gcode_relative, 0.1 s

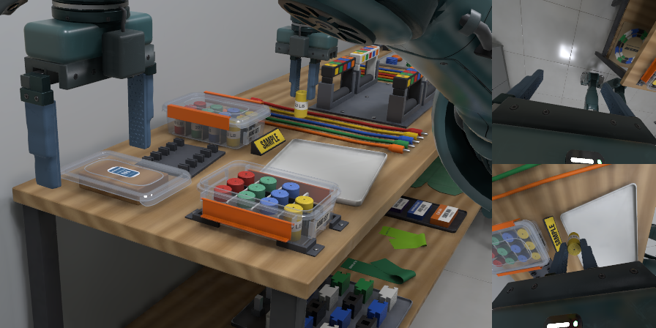R 533 -352 878, 1 0 -100, -100 0 -1, 24. L 397 380 1000, 0 0 -100, 0 -100 0, 110. Base. Camera 3 802 1213, 46 -81 -36, -86 -50 4

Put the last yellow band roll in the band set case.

T1 G91 G1 X-10.4 Y18.9 Z1.1 A0.0 B0.0 C0.0 S22.2
